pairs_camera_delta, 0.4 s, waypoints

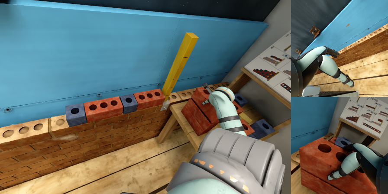R 354 24 727, -21 30 93, 93 -22 28, 81, tips 11 -3 105, 17 93 100, 2 91 103. L -464 244 -176, -20 65 73, 72 60 -34, 81, tips 13 10 103, 18 -89 104, 3 -90 105. Base. Head -49 38. Camera 1244, 20 -65 -73

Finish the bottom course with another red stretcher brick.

R: position x=+3 y=-7 z=-12 rotation rx=+0.1 ry=+0.3 rz=-0.2 grip=-13 thumb thumb_x=+3 thumb_y=+36 thumb_z=-1 index index_x=+0 index_y=-19 index_z=+4 middle middle_x=+1 middle_y=-12 middle_z=+1 | L: position x=-1 y=+2 z=-1 rotation rx=+0.1 ry=+0.1 rz=+0.0 | base forward=+0 left=+0 turn_left=+0.0
